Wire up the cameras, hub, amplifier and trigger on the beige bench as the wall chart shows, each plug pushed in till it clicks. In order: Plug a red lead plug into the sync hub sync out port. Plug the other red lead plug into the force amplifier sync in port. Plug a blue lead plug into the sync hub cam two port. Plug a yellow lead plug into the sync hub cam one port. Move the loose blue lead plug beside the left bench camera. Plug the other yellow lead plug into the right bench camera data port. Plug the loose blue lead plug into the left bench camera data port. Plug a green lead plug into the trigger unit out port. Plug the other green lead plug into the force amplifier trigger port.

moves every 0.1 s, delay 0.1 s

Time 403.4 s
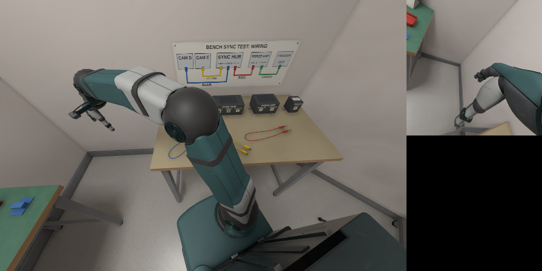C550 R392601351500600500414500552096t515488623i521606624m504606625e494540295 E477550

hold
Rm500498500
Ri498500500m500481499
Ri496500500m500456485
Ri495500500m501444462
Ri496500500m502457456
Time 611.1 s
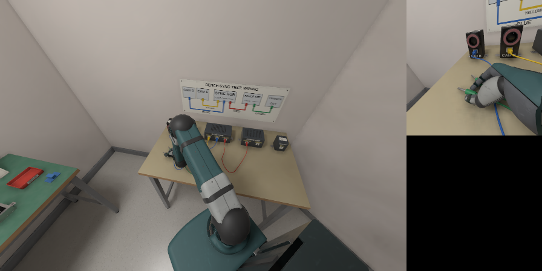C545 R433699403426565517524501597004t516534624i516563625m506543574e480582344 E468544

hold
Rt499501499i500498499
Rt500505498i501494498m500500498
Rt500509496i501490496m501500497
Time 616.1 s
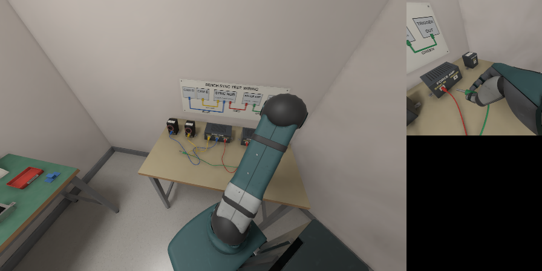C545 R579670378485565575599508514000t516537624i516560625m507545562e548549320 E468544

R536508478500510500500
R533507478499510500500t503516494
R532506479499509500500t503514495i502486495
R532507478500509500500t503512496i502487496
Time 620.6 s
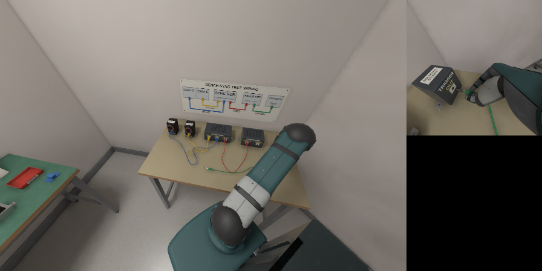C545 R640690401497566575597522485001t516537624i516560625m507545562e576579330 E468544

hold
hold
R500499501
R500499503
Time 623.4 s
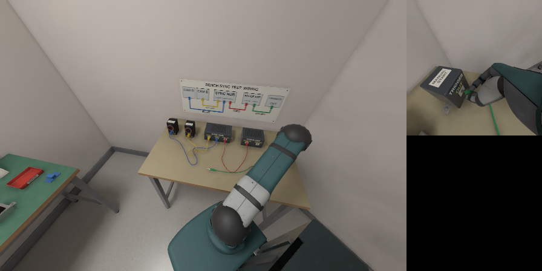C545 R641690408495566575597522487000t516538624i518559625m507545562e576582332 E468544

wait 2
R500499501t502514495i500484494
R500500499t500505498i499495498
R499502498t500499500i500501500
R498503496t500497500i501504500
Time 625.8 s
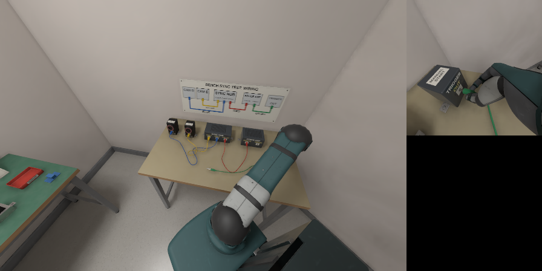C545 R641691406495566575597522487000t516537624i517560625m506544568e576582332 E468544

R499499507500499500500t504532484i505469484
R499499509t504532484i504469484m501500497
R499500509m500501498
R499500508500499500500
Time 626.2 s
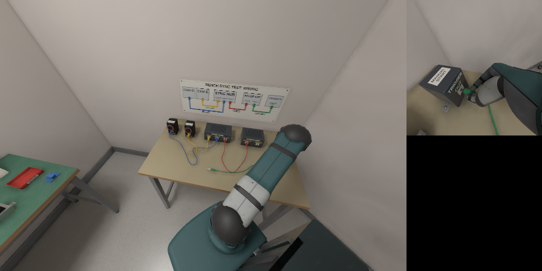C545 R641691408494566575597522487000t515538624i516560625m506544565e576583332 E468544

hold
R499499507
R500498508
R501499508
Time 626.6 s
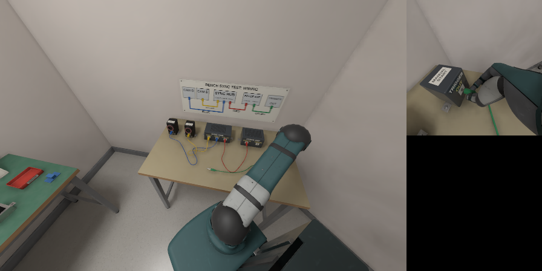C545 R641691408494566575597523488000t514538624i516560625m506545563e576583333 E468544

R502500508
R500501507
R499501506
hold
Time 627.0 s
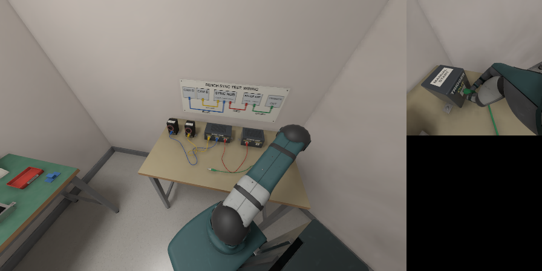C545 R641691409494566575597523488000t514538624i516560625m506545563e576583333 E468544

hold
R498500504
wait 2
R499499507500499499500
R499499509
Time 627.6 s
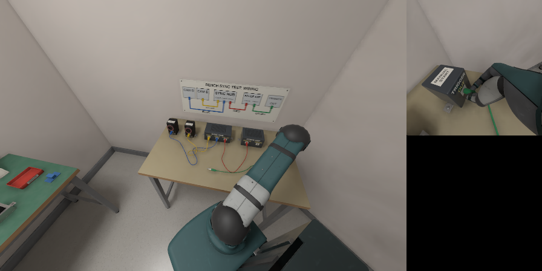C545 R641691409494566575597523488000t515538624i516560625m506545563e576583333 E468544

R499499510
R499499509
hold
hold
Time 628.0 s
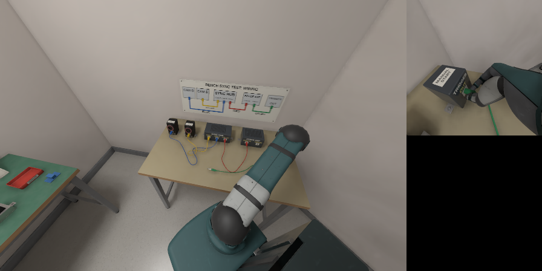C545 R641690411493566575597522489000t514538624i516560625m506545563e576584333 E468544

R500500503
R500500499
R499500498
R499500498501500500500
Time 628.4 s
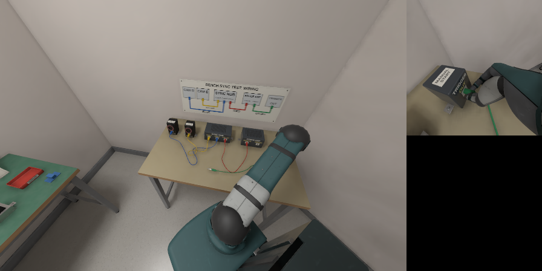C545 R642691410494566575597522488000t515538624i516560625m506545563e576584333 E468544

hold
R499500498500500500500
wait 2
Rt503525489i505476489
Rt501509497i502491497
Rt500499500i500501500
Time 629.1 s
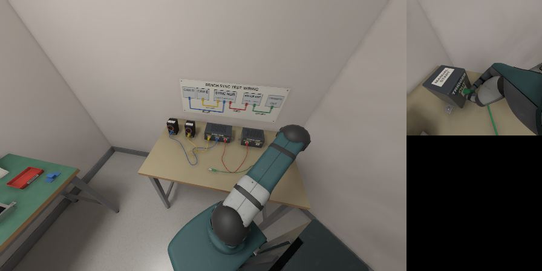C545 R642691409494566575597522488000t516538624i516560625m506545563e576583332 E468544

R499500499t500497500i500503500
Rt500495500i500504500
hold
hold
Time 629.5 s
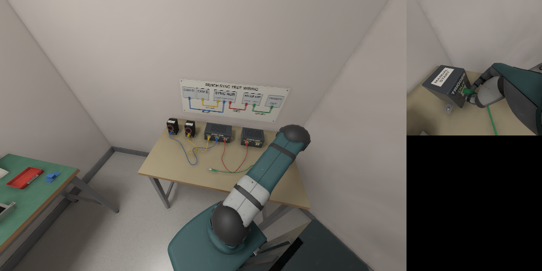C545 R641691409494566575597522488006t516534624i516564625m506545563e576583333 E468544

Rt500496500i499500500m500498503
Rt499497500m500499503
Rm500499507
Rm500500504
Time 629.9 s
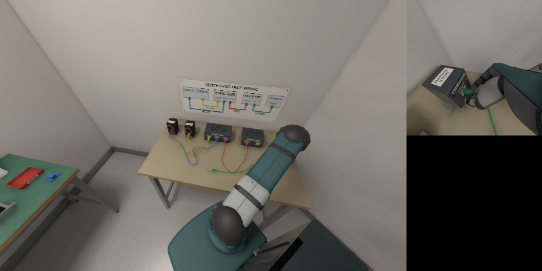C545 R641691409494566575597522488009t516530624i515565625m506544565e576583333 E468544

hold
Rm500500502
Rm500500502
Rm500500502
R500498498t500497500i500503500m500500502
R500493491500501500500m500500502
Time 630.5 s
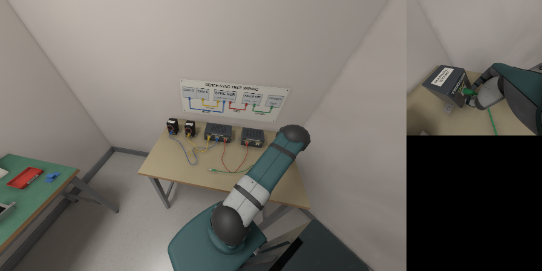C545 R641691409494566575597522488010t515529624i515565625m506543570e576583333 E468544

R499487484500502500500t500497500m500500502
R492482480499501500500m500500502
R483479481498499499500m500500502
R467478489496494498500
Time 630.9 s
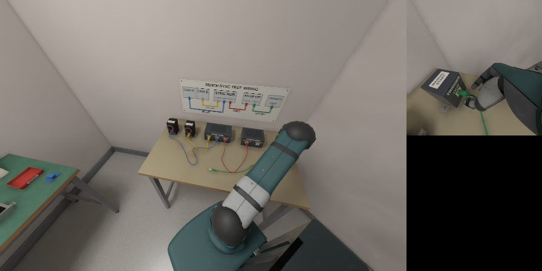C545 R640686404496566575597522487014t515526624i515568625m506543573e575577329 E468544

R452479498495490497500
R442479503494486497500
R437479503493485496500
R435478504493483496500
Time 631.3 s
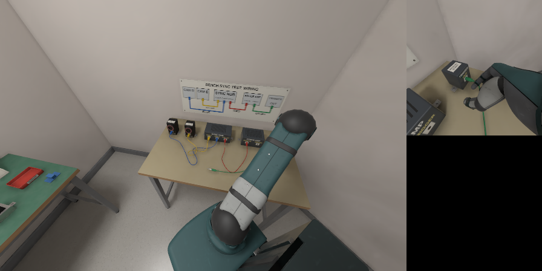C545 R620676400488572568599516500014t515526624i515568625m506543574e566564326 E468544

R434478505493483496500
R433479505493482496500
R432481505494481496500
R431483505494481496500
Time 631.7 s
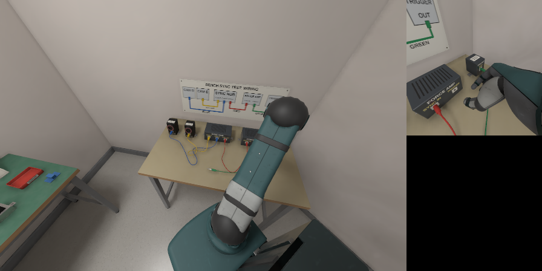C545 R597669400479578559597511519014t515526624i515568625m506543574e552552322 E468544

R431485506494480495500
R430487506494479495500
R429489505495478495500
R429491505495477494500
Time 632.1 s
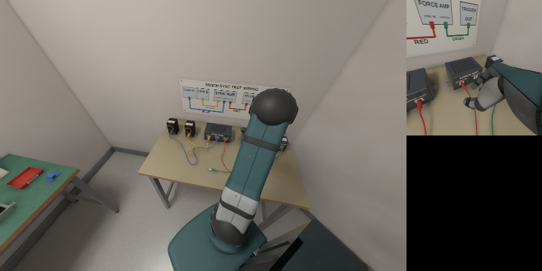C545 R566662400470585543587506548014t515526624i515568625m506543574e540544317 E468544

R428493505495477494500
R427495505496476494500
R427497505496476494500
R427498505496476494500
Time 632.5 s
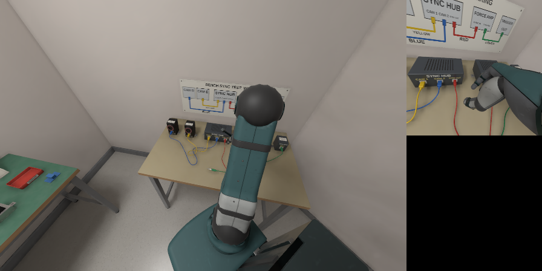C545 R539660400467590527568502574014t515526624i515568625m506543574e529541314 E468544

R428498505497476494500
R433498504498478495500
R440499503498481495500
R454499502498485497500
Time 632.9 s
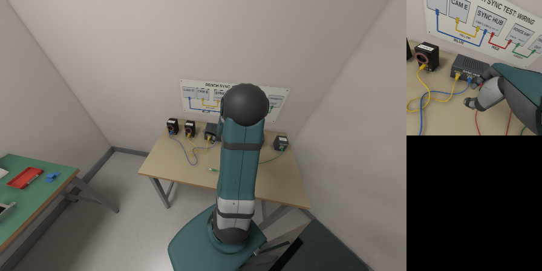C545 R513659401469594513541501591014t515526624i515568625m506543574e521540313 E468544

R467499501499489498500
R481500501500494499500
hold
R497500500
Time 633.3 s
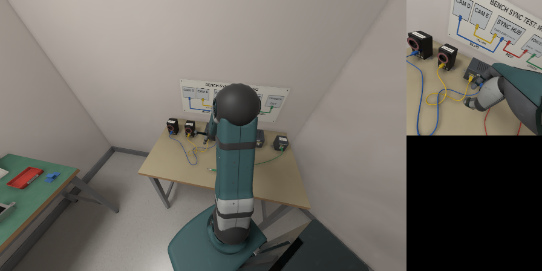C545 R502659401471595508529501596014t515526624i515568625m506543574e517540314 E468544

hold
hold
B491500500
B475500500
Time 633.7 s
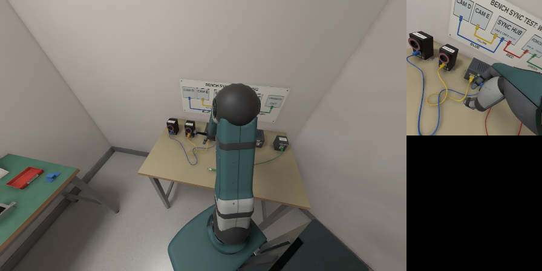C545 R501659401470595508529501596014t515526624i515568625m506543574e517540314 E468544

B459500500
B450500500
B449500500
B456500500
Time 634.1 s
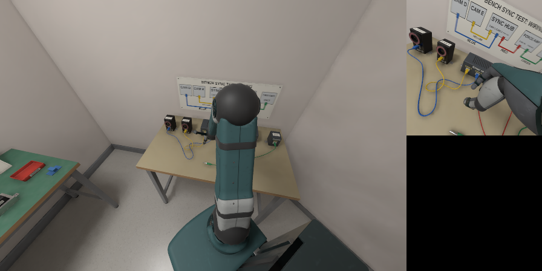C545 R501659401470595508529501596014t515526624i515568625m506543574e515540316 E468544

B469500500
B485500500
hold
hold
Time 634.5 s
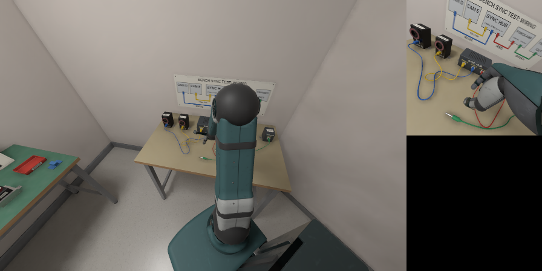C545 R501659401470595508529501596014t515526624i515568625m506543574e517540314 E468544

hold
hold
hold
hold
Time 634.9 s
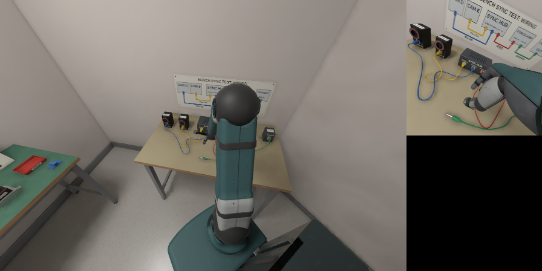C545 R501659401470595508529501596014t515526624i515568625m506543574e517540314 E468544

R504510499502504503500
R509521497504509506500
R513536496506514510500
R516546496507517513500
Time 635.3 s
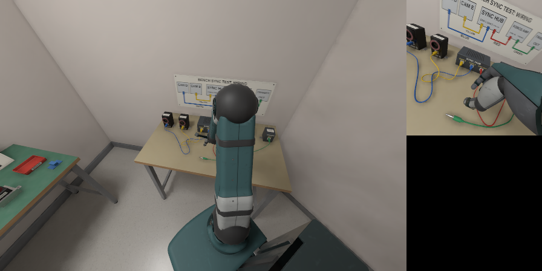C545 R503664401466593514537499593014t515526624i515568625m506543574e517542317 E468544

R517551496507517513500
R516549496507515512500
R512538496506511509500
R508526497504507506500
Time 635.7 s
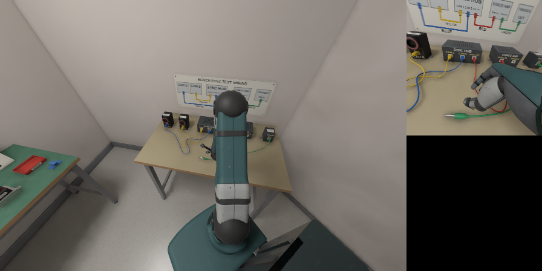C545 R508682400456585530555500583014t515526624i515568625m506543574e519555335 E468544

R505513499502504503500
hold
hold
hold
hold
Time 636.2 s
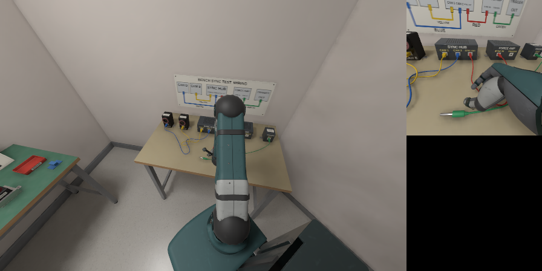C545 R510689399453581536561500579014t515526624i515568625m506543574e520561342 E468544

R494504496500499500500
R487508493500497500500
R482512491499496501500
R482513491499496501500
R486513492
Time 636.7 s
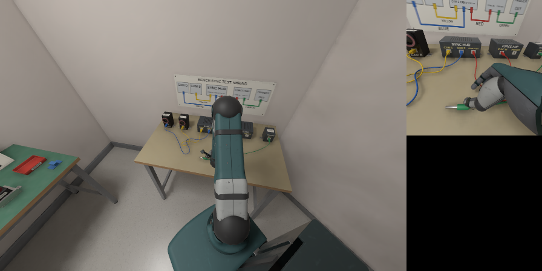C545 R506692397452581534558501581014t515526624i515568625m506543574e518564344 E468544

R491513495500498501500
R495513498
R498512500
R500507500
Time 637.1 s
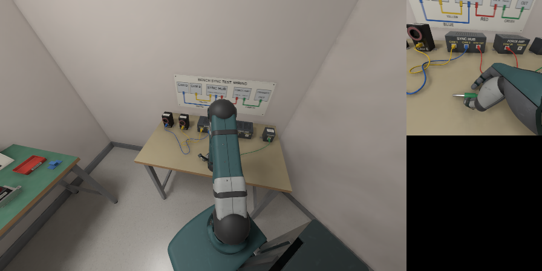C545 R502697395450581532556502583014t515526624i515568625m506543574e515569347 E468544

hold
R500503499499500500500t499504500i499496500
hold
Rt499504500
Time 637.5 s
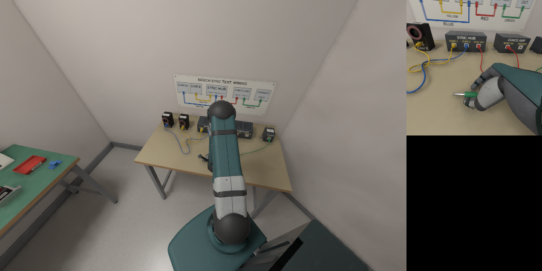C545 R502698395450580533556501583013t516527624i515567625m506543574e515570348 E468544

Rt500504500i500495500
Ri500495500
Rt499504500i500494500
Rt499504500i500493499
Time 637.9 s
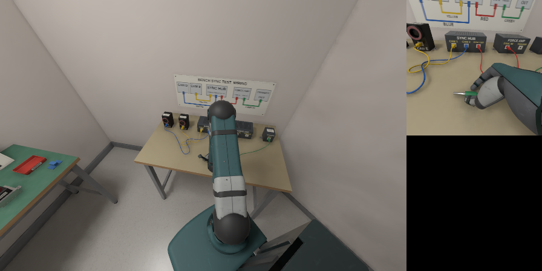C545 R502698395450580533556501583007t516531624i515565626m506543574e515570348 E468544

Rt500504500i501493499
Rt500504500i501493500
Rt499501499i500497499
Rt500505498i501494498m500500499
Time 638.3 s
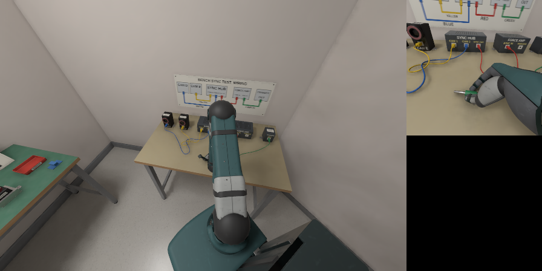C545 R502698395450580533556501583002t516534625i516560626m506543574e515570348 E468544

Rt500509497i501490496m500500497
Rt500511496
Rt500511497i501490497m500500497
Rm500500497
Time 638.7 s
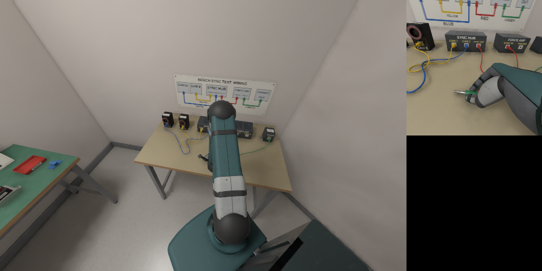C545 R502698395450580533556501583001t516535624i516559625m506543571e515570348 E468544

Rm500500497
hold
R500497499t501514495i502485494m500500497
R500487500t501515495m500500497
R508479503498504502500t501514496i503486495m500500497
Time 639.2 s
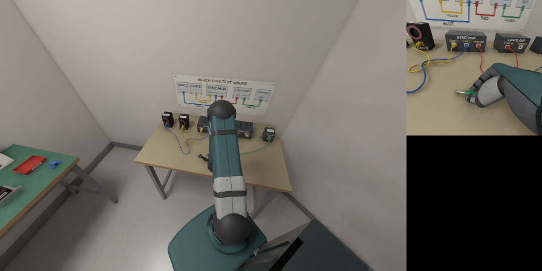C545 R502697394450581532556502583001t516535624i516558625m506543567e515569348 E468544

R522477508496510505500t500509498i501492498m500500497
R535480513494516508500t500507498i501494498
R544484516493520510500t500508498i500492498m500501498
R548486517492522511500t501510497i502490497
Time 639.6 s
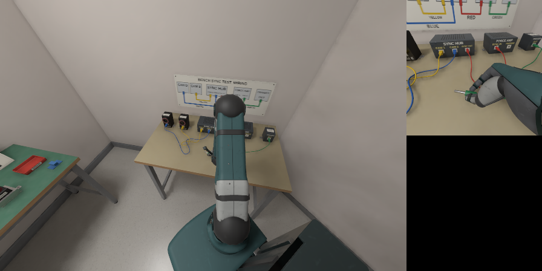C545 R512689399449578535568512572001t516535624i516559625m507544564e520560341 E468544

R549487518492522511500t501512496i502488496m500501499
R550489518493522511500t501513495i502487495
R552492518494522511500t501515494i502485494
R553495518494522511500t502516494i503484494
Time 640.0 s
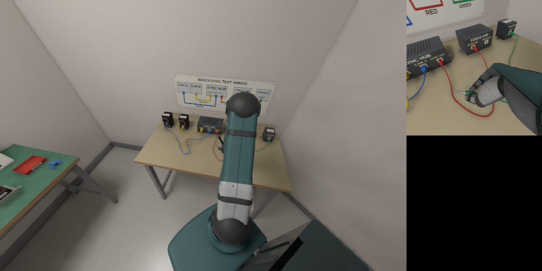C545 R531684407449574544584531545001t516535624i516558625m507545563e528556336 E468544

R553498517494522511500
R552502517494522511500
R551506517494522510500
R551509517494521510500
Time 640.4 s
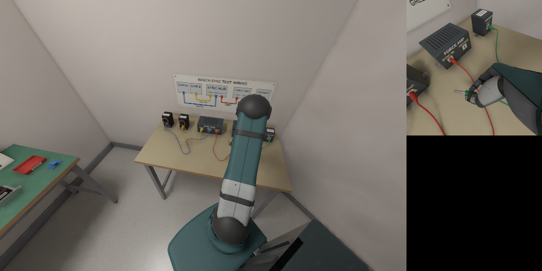C545 R549683414452571552587546518001t516535624i517558625m507545563e537558337 E468544

R551511517495521509500
R550512516495521509500
R547512515495520509500
R540510513496517507500
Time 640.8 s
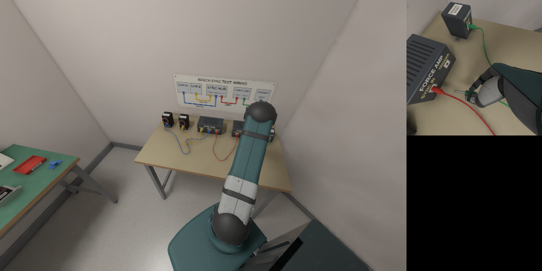C545 R569687422459569560580558487001t516535624i517558625m507545563e546566341 E468544

R531507510498512505500
R520504506499507503500
hold
R503500500500501500500t501511496i501490496
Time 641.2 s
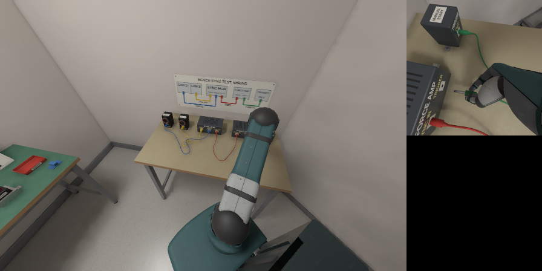C545 R582691428465569564571563470001t516535624i517558625m507545563e551574344 E468544

Rt501507498i500494498
hold
hold
R502500507500501500500
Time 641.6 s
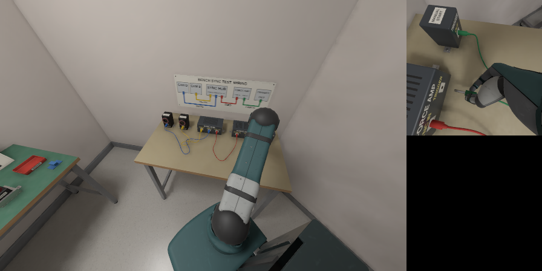C545 R583691427466569564571564470001t516535624i516559625m507545563e552574344 E468544

R504499514501503501500
R504500516
R503499512
R501500506
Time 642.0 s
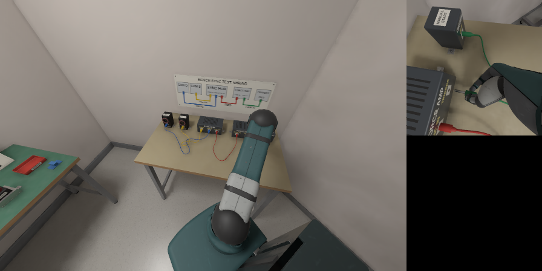C545 R584691432467568565569564468002t516535624i516559625m507545563e552577346 E468544

hold
R500500501
hold
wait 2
R500499502
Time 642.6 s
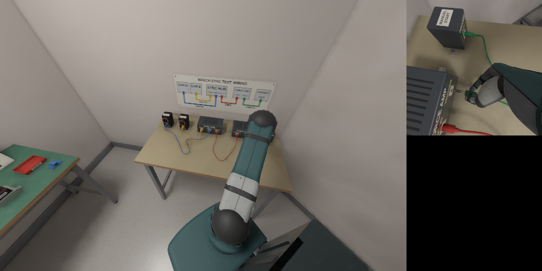C545 R585690434467568565570565468002t516535624i516559625m507545563e552578347 E468544

R500498504
R500498504
R501500504
R501500504
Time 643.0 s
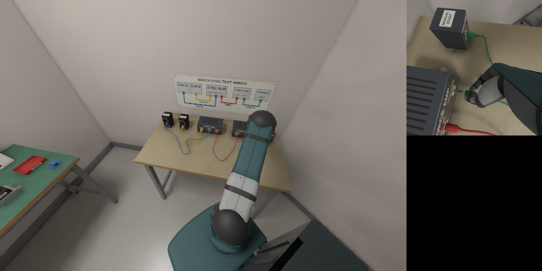C545 R585690435467568565569565468002t516535624i516559625m507545563e552579347 E468544

R501500504
hold
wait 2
R501500501t500509497i501492497
R501501502i501491497
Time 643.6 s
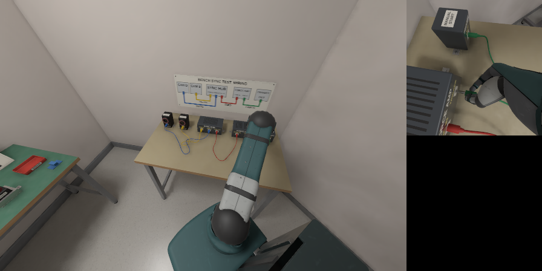C545 R585690436467568565569565468002t516535624i516559625m507545563e552580347 E468544

R501501504
R501500505500499500500
R500500504
R500500503
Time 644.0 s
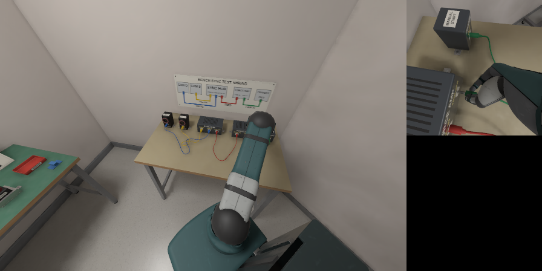C545 R585690438466568565570565469001t515535624i516558625m507545563e552581348 E468544

R500499503t501510497i501490497
Rt502512496i502488496
R501498502t503514495i503486495
R502499503t503516495i503484494
